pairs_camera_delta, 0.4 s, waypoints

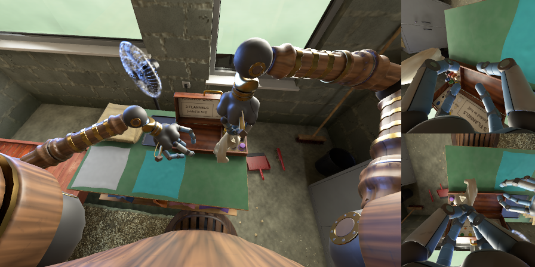R 115 -14 582, 0 54 84, -66 -63 40, 3, tips 0 -10 179, 4 2 181, -4 13 182, -14 0 178. L -66 71 743, 60 46 65, -61 79 0, 64, tips 0 42 178, 42 0 179, 0 -42 178, -41 0 179. Camera 1709, 0 -53 -85

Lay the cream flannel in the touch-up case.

R: position x=+1 y=+1 z=-1 rotation rx=-0.1 ry=+0.1 rz=+0.0 grip=-3 thumb thumb_x=+0 thumb_y=+26 thumb_z=-18 index index_x=-40 index_y=-3 index_z=-29 middle middle_x=+4 middle_y=-42 middle_z=-32 ring ring_x=+34 ring_y=+0 ring_z=-24 | L: position x=+4 y=+5 z=+0 rotation rx=+0.1 ry=+1.0 rz=-0.6 grip=+1 thumb thumb_x=+0 thumb_y=+0 thumb_z=+0 index index_x=+0 index_y=+0 index_z=+0
